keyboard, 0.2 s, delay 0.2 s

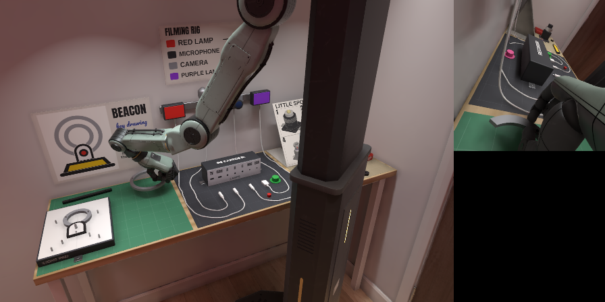R -277 659 1055, 0 98 18, 100 -1 4, 1, tips 23 41 128, 24 68 131, 8 54 76, -14 51 68. Base. Camera 1493, -1 45 89, 100 3 0

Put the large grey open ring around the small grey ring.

> a11 f6 s6 i2 q7 j3 x1
